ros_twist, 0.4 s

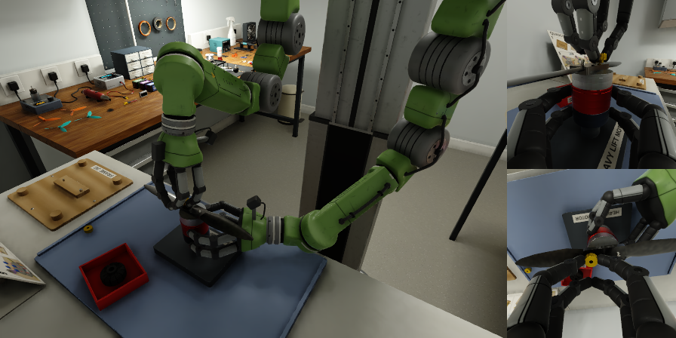R 486 -174 161, 20 -2 -98, 11 99 0, 14, tips 18 -15 146, 18 15 146, -18 6 142, -18 -5 142. L 466 -146 85, 51 -86 0, -86 -51 0, 49, tips 18 32 146, 18 -33 146, -18 -34 146, -18 33 146. Base. Camera 784 212 549, -69 -46 -56, -56 83 0

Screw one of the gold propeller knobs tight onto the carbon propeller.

right_twist: {linear: {x: -0.019, y: -0.027, z: 0.000}, angular: {x: -0.01, y: 0.02, z: -2.19}}
right_gripper: {position: 0.000}
right_thumb: {thumb_x: 0.000, thumb_y: 0.000, thumb_z: 0.000}
right_index: {index_x: 0.000, index_y: 0.000, index_z: 0.000}
right_middle: {middle_x: 0.000, middle_y: 0.000, middle_z: 0.000}
right_ring: {ring_x: 0.000, ring_y: 0.000, ring_z: 0.000}
left_twist: {linear: {x: 0.000, y: 0.000, z: 0.000}, angular: {x: 0.00, y: 0.00, z: 0.00}}
left_gripper: {position: 0.034}
left_thumb: {thumb_x: 0.000, thumb_y: 0.000, thumb_z: 0.000}
left_index: {index_x: 0.000, index_y: 0.000, index_z: 0.000}
left_middle: {middle_x: 0.000, middle_y: 0.000, middle_z: 0.000}
left_ring: {ring_x: 0.000, ring_y: 0.000, ring_z: 0.000}
cmd_vel: {linear: {x: 0.000, y: 0.000}, angular: {z: 0.000}}
